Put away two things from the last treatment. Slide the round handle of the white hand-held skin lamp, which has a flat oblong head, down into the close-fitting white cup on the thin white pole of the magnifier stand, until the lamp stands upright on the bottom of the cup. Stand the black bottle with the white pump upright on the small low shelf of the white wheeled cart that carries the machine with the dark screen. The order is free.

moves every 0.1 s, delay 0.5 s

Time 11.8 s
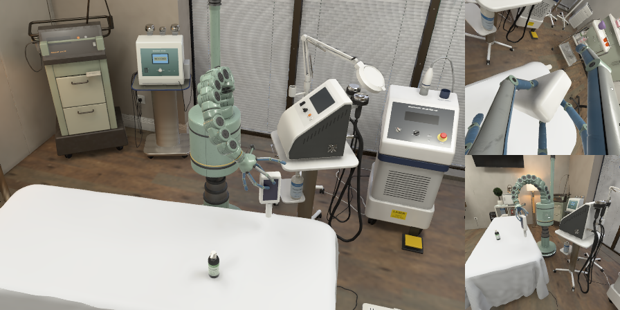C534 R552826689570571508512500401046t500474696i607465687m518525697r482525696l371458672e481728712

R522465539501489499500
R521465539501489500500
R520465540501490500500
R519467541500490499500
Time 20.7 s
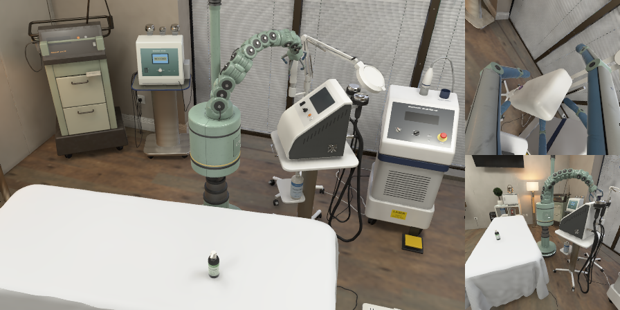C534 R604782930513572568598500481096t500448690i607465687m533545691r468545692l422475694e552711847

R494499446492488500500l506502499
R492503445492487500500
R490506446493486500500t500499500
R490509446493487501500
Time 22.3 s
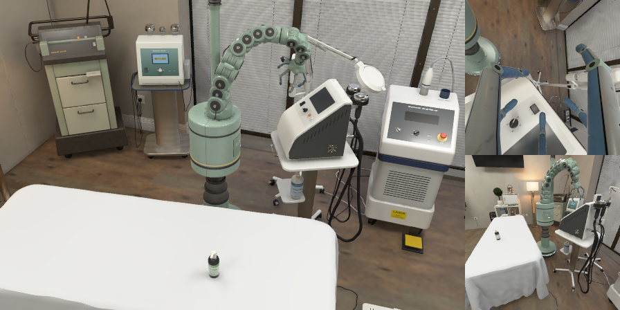C534 R587780851484586549594498534099t500444691i607465687m533545691r468545692l438480691e552693811

R481516450496488503500
R481516450496488503500
R481516450496488503500
R481516450496488502500
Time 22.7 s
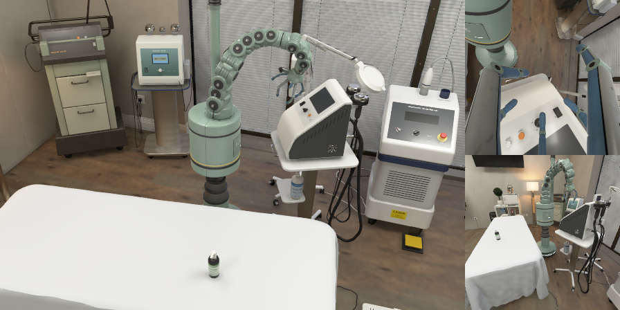C534 R580786829475588541587502549099t500444691i607465687m533545691r468545692l438480691e554695804

R481515450496488502500
R480514450496488503500
R480514451497487503500
R480514451497487503500
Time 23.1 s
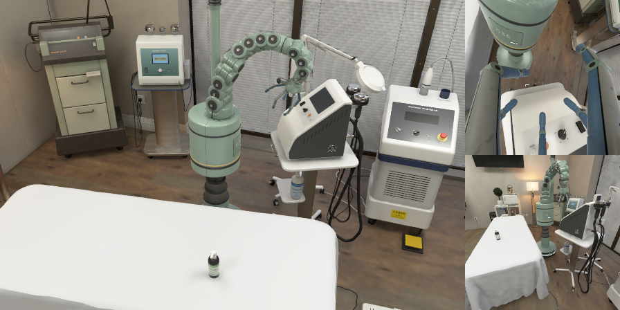C534 R571793807466588532577508563099t500444691i607465687m533545691r468545692l438480691e556698796

R480513450497487504500e505513485
R481513450497486504500e505514486
R481513450498486503500e503514484
R480512451498486503500e502512483
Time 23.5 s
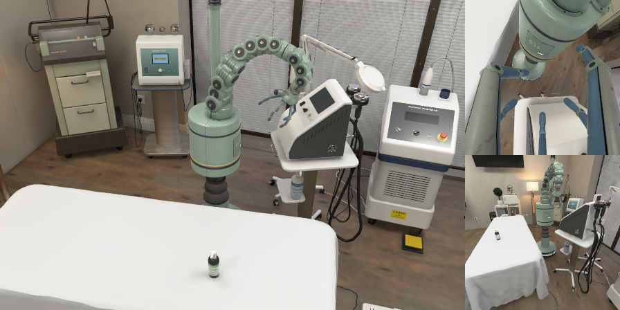C534 R563800785458588521565513575099t500444691i607465687m533545691r468545692l438480691e558701788

R480511450498486503500e501511483
R480511450498485504500
R480511450499485504500
R480511451499485504500
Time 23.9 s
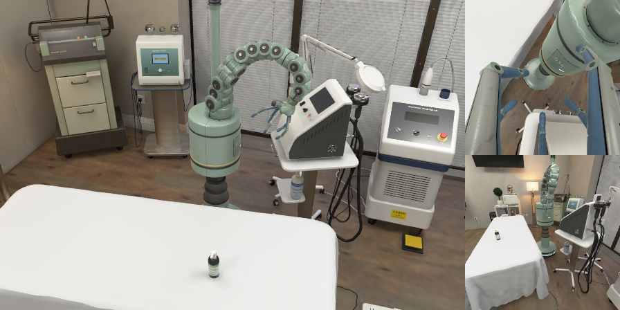C534 R553806760449586509547518587099t500444691i607465687m533545691r468545692l438480691e561708778

R479510450499485503500
R480510450499484503500
R479510450500484504500
R480510450500484504500
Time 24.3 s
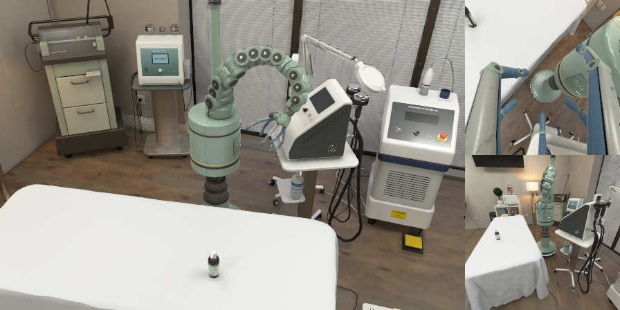C534 R543811738444583498527521594099t500444691i607465687m533545691r468545692l438480691e561713768

R479509450500484504500
R479509450500483504500
R478509450501482504500
R478509450501483504500
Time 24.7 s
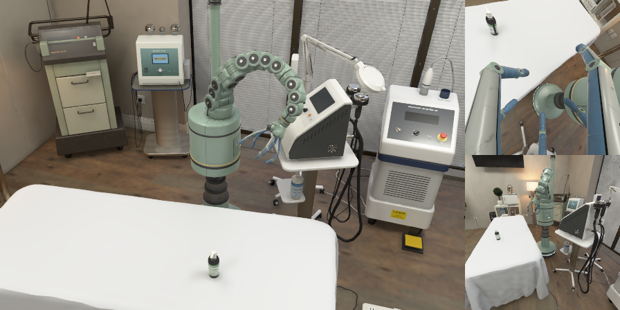C534 R535815719441580488508521598099t500444691i607465687m533545691r468545692l438480691e560717760

R478508450501483503500e485512479
R478509450501482503500e483512480
R477505448501482504500e480509478
R478502446501481504500e478507476
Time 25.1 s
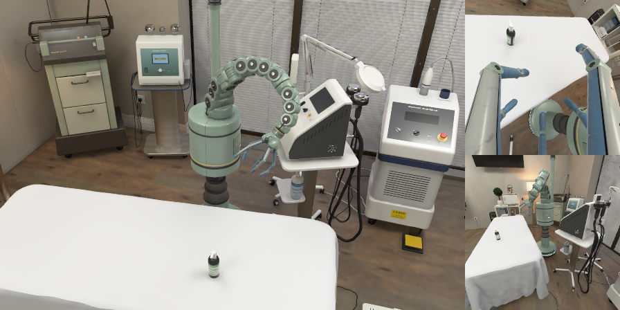C534 R525819694440576475481517597099t500444691i607465687m533545691r468545692l438480691e556724746

R477504449501481503500
R477499447500481503500
R477502448501481503500
R478507454501481503500
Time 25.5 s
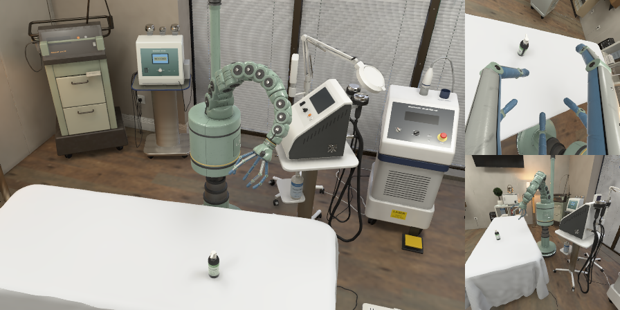C534 R517824675443574465460512591099t500444691i607465687m533545691r468545692l438480691e551728738

R481505459500481502500
R484504466500484501500
R488503473500487501500
R491501481499491500500
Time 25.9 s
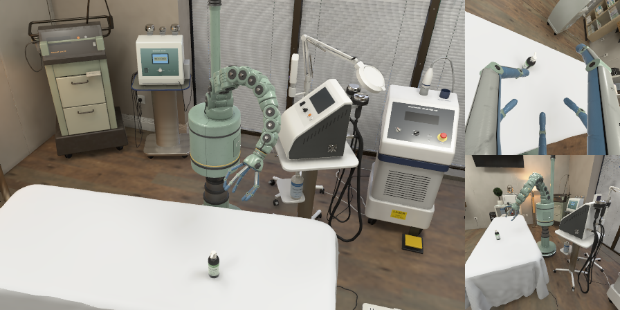C534 R508825652449572453437506577099t500444691i607465687m533545691r468545692l438480691e540732726

R495500487499494500500
R497499494
hold
R500499500499499499500
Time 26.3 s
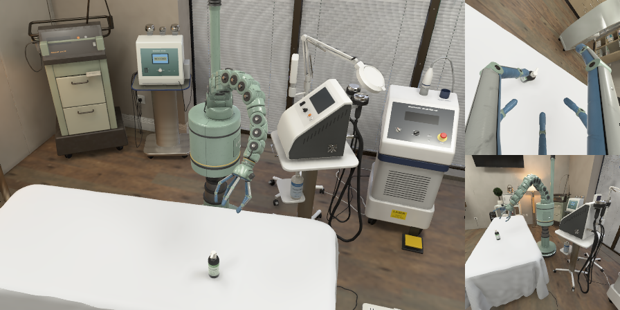C534 R499828633460572443419500558099t500444691i607465687m533545691r468545692l438480691e526735714

hold
hold
hold
hold
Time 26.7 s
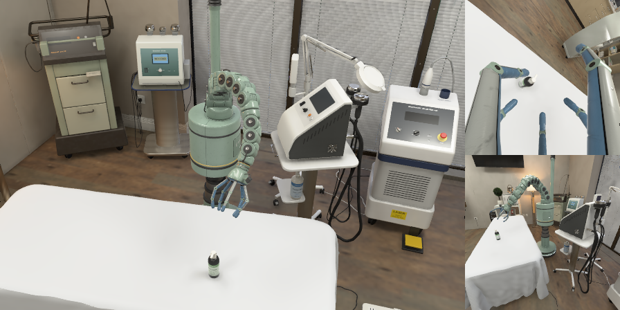C534 R497828628463571440415499552099t500444691i607465687m533545691r468545692l438480691e523735713

R500501500
R500506500e500503497
R500512500e500509497
R501518500e500517499
